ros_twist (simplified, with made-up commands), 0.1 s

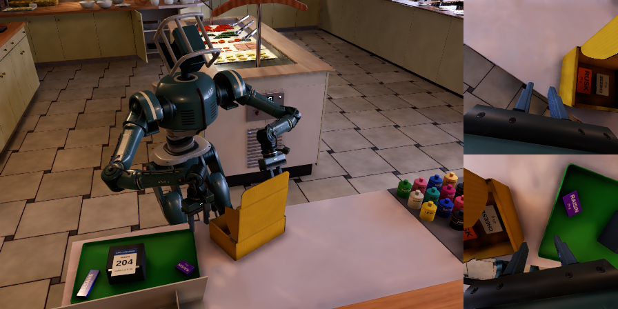R 474 -251 883, -1 -1 -100, 4 -100 1, 52. L 464 147 880, 50 -8 -86, -4 -100 7, 30. Base. Camera 1406 -795 1790, -69 52 -50, 61 79 -2

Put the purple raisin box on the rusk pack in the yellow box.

right_twist: {linear: {x: 0.094, y: -0.209, z: -0.081}, angular: {x: 0.01, y: -0.01, z: 0.35}}
right_gripper: {position: 0.052}
left_twist: {linear: {x: 0.000, y: 0.000, z: 0.000}, angular: {x: 0.00, y: 0.00, z: 0.00}}
left_gripper: {position: 0.030}
cmd_vel: {linear: {x: 0.000, y: 0.000}, angular: {z: 0.00}}
